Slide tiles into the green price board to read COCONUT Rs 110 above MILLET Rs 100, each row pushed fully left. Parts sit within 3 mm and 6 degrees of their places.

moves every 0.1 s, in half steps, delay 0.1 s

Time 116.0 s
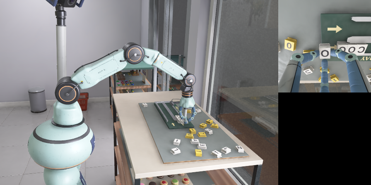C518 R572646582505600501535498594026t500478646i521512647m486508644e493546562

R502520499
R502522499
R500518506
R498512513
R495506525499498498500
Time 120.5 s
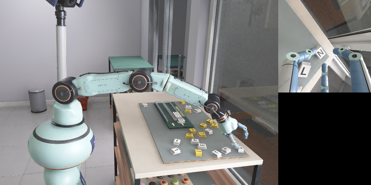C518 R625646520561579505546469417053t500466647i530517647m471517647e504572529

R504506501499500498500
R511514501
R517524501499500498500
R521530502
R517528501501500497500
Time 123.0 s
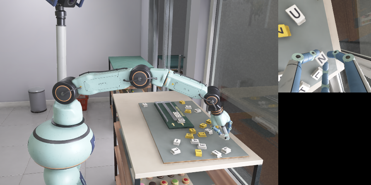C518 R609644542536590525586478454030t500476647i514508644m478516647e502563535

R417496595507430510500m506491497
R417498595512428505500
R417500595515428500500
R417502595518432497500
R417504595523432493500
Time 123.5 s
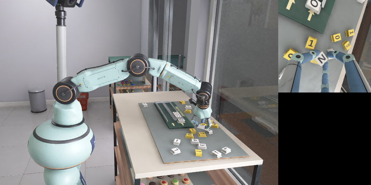C518 R585644568509588547597482515030t500476647i514508644m478516647e499554541

R425506587524438490500
R439504572520450491500
R460502546515466493500
R479502526510482497500
R490502509
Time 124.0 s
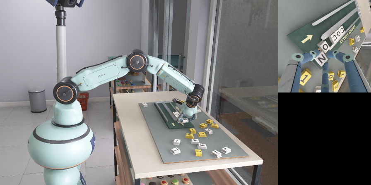C518 R569644587491579561580469551030t500476647i514508644m478516647e498552546

hold
hold
R499506498
R497512497500502500500
R497518497
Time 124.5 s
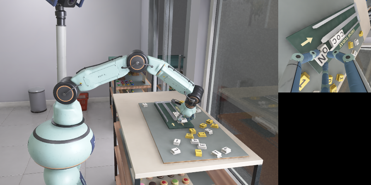C518 R567646588490578562580469552030t500476647i514508644m478516647e498553546

R497520499500502500500
R497518505
R498510513
R495504525
R493502532
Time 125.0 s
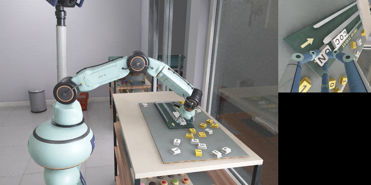C518 R566649590491578562580469551030t500476647i514508644m478516647e499554547

R495502531m506490497
R498502526t500505498m505493498
R498500513t500502499m502498499
R499500504t500499500i501501500m499501500
Rt500497500i503502500m497501500
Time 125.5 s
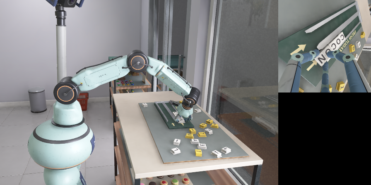C518 R566650596491578562580469551031t500475647i514508644m477517648e499553550

Rt500495500i505503500m496502500
Rt500489499i512507501m490503499
Rt500492499i512507502m494501499
Rt500496499m498499499
Ri505503501
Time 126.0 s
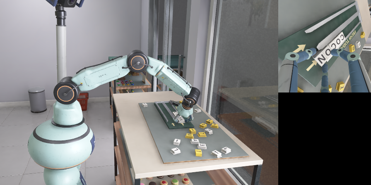C518 R566650596491578562580469551053t500465646i528516646m470518647e499553550

hold
hold
R500498500
R500494500i501501500
hold
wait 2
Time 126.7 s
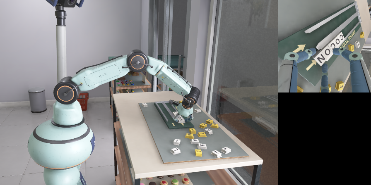C518 R566649596491578562580469551053t500465646i530517646m470518647e498553550

R500492500
R500480500
R502468499498500501500
R507462496494502502500t500504500i497498500m503498500
R520468483485502507500t500503500i496498499m504497499
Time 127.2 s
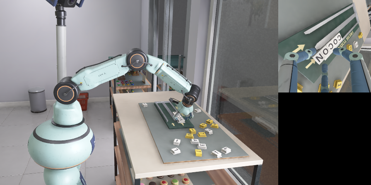C518 R566644595491578561580469551053t500465646i530517646m470518647e497550550

R533478473473504513500t500503500i497499500m502498500
R551488461457510516500t500502499i497498499m503498499
R559490454447516512500t500499500i501500500m499500500
R557496448440524504500t500502499i497498499m504498499
R552506444440528496500t500503500i496498499m505497499
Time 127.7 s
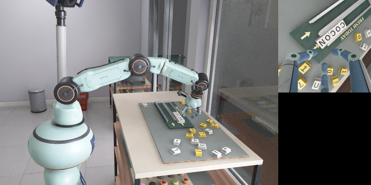C518 R579639583487596526589499547045t500469646i526515646m474515646e502565554

R550516445439534486500
R552526446442538474500t500499501i502501501m497502501
R558528452449538464500
R561528462460532460500
R549522476473522469500i502501501
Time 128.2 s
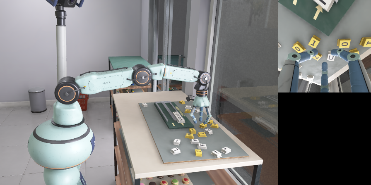C518 R593644569509598482598494517044t500470646i525515646m474515646e503576562

R530514488486512481500
R516506497494504489500
hold
hold
hold
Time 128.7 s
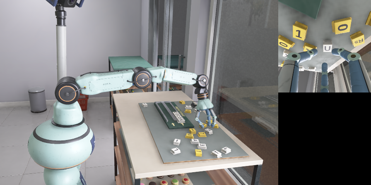C518 R599647566520594472598483510046t500470646i527515647m473516646e503578563

R500502500501494502500t500496500i503502500m497502500
R497500499502486506500
R497498499504466511500
R499498498505444517500
R502498499508428518500
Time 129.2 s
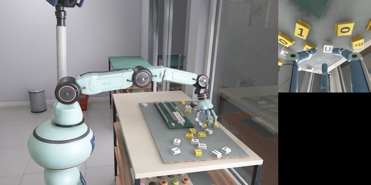C518 R599647566519596477595488529053t500466646i530517647m471517646e503576561

R504498501509418516500
R509498501510414512500
R511500501510414505500
R511502501508414498500
R511498501508416491500
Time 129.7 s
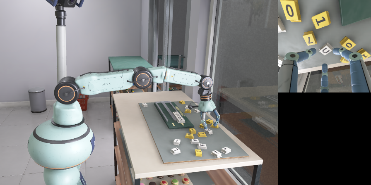C518 R601647567518598499549492587053t500466646i530517647m470517646e504574554

R506500500507424489500
R504502501505438488500
R504502501501460491500
R503500501500480494500
hold
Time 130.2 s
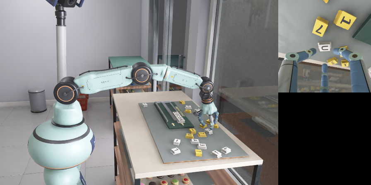C518 R603647568523596515493487599053t500466646i530517647m470517646e503569550

R500500500500498500500
hold
hold
R503514503500498500500
R508528506
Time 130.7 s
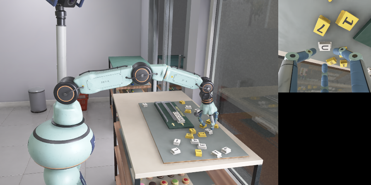C518 R603647568523596515492487599053t500466646i530517647m470517646e504570550

R508534506500498500500
R506530505t500505500i495497500m505497500
R503518503t500511500i489494500m510494500
R503508501t500511500i489494500m510494500
Rt500512500i489494500m510494500
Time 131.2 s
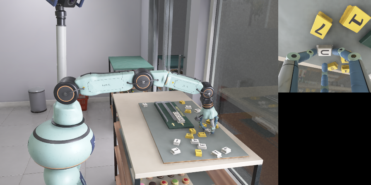C518 R604654569523596515491487599037t500473647i523514648m478513647e505578551

R500502500t500498500i501499499m510494500
Rt500503499i496496498m503498500
Rt500506497i492493496m502498498
Rt500508498
Ri492493497
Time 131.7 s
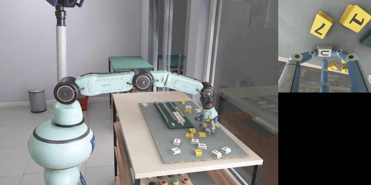C518 R604654569523596515491487599030t500474647i522515647m485508646e505578551

R500498500i493492497
R500492500t500506498
R500480500
R498468501501502502500
R492466502502512506500i494491497
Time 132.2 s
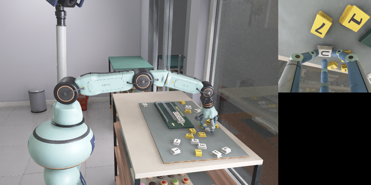C518 R604650569522596515491486599030t500475647i521516647m485508645e505576551

R483476507500528513500
R471486513498548520500
R460492519497568524500
R454490521495578523500
R450492522491582518500
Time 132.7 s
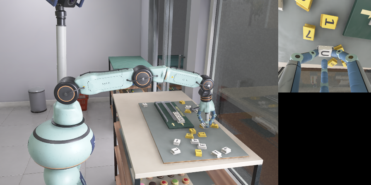C518 R597646572512599507535489593030t500475647i521516647m485508645e503572556

R450492522489584512500i495490497
R448494523488584508500
R448496523486584502500
R450498522484582497500
R449500524485582492500
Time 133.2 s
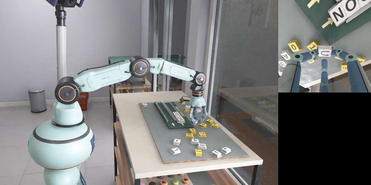C518 R583645578504599490591501542030t500474647i521515647m485508645e498559564

R448502523486580488500
R454502519487574485500
R457502518487568485500
R469502514491548486500
R482500508495528491500
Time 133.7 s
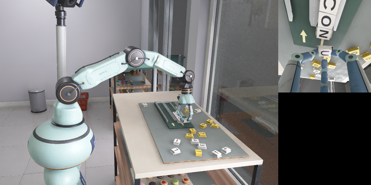C518 R570645583504597475596490475030t500474647i522515647m485508645e492549571

R491500505497514497500
hold
R500500500
hold
hold
R501506497502496499500
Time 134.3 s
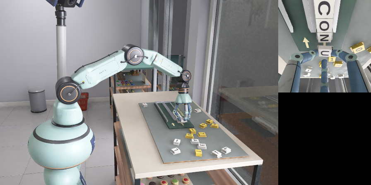C518 R568645583504596472593486467030t500474647i522515647m485508645e492549572

R501512497502492499500
R499518498500492500500
R498522501500494500500
R498520507500496500500
R498512513
